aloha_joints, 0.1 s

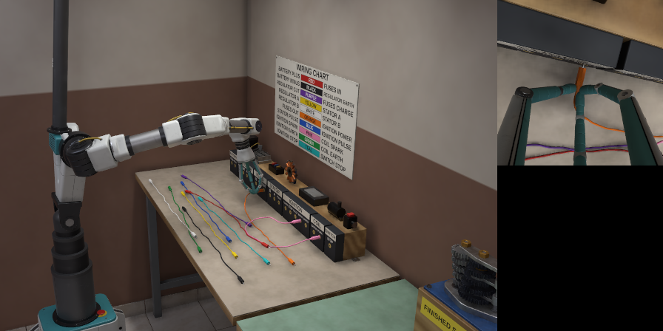R joints 114 22 -125 58 -74 70 -37, 761 -167 53, 20 -12 -97, -37 -93 4, 3, tips 0 -13 199, 5 2 199, -4 2 200. Torso joints 262. Base. Camera -322 -2151 997, 44 83 -34, 88 -47 0
[1.991, 0.383, -2.176, 1.018, -1.286, 1.216, -0.644, 0.01, 0.000, -0.013, 0.199, 0.005, 0.002, 0.199, -0.004, 0.002, 0.200, 0.262, 0.000, 0.000, 0.000]

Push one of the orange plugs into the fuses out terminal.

[1.976, 0.365, -2.170, 0.959, -1.276, 1.225, -0.679, 0.02, 0.000, -0.004, 0.196, -0.008, -0.004, 0.194, 0.010, -0.005, 0.194, 0.262, 0.000, 0.000, 0.000]
